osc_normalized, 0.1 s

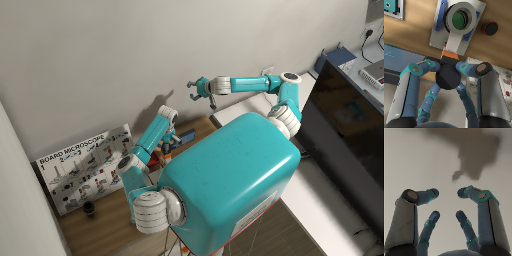R 488 -285 1171, 71 0 -70, 56 60 57, 44, tips 0 -29 123, 29 0 123, 0 29 123, -29 0 123. L 411 -70 1004, 0 -1 -100, -82 58 -1, 38, tips 0 26 123, 25 0 123, 0 -25 123, -26 0 123. Base. Camera -352 557 2414, 43 -44 -79, -64 -77 8

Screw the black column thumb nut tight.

[0.000, 0.000, 0.000, 0.000, 0.000, 0.000, 0.31, 0.000, 0.000, 0.000, 0.000, 0.000, 0.000, 0.000, 0.000, 0.000, 0.000, 0.000, 0.000, 0.000, 0.000, 0.000, 0.000, 0.000, 0.000, 0.69, 0.000, -0.058, -0.032, -0.070, 0.000, -0.058, 0.000, 0.078, -0.056, 0.075, 0.000, -0.054, 0.000, 0.000, 0.000]
